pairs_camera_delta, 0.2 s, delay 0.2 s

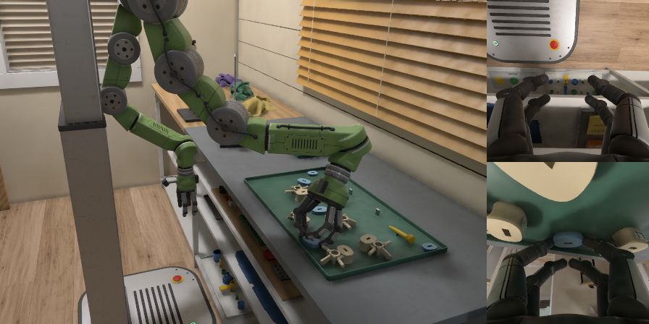R 157 178 981, -43 90 -7, 70 28 -65, 40, tips 18 -27 146, 18 29 146, -18 8 140, -18 -9 140. L -221 180 1598, -2 92 39, -35 -37 86, 59, tips 18 38 146, 18 -38 147, -18 -38 147, -18 38 147. Base. Camera 1320, 2 -92 -39

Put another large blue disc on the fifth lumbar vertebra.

R: position x=+5 y=-47 z=+2 rotation rx=+0.6 ry=-4.8 rz=-2.2 grip=-13 thumb thumb_x=+0 thumb_y=+3 thumb_z=+0 index index_x=+0 index_y=-3 index_z=+0 middle middle_x=+0 middle_y=+15 middle_z=+6 ring ring_x=+0 ring_y=-15 ring_z=+6 | L: position x=+0 y=+0 z=+0 grip=+1 thumb thumb_x=+0 thumb_y=+0 thumb_z=+0 index index_x=+0 index_y=-1 index_z=+0 middle middle_x=+0 middle_y=+0 middle_z=+0 ring ring_x=+0 ring_y=+0 ring_z=+0 | base forward=+0 left=+0 turn_left=+0.0
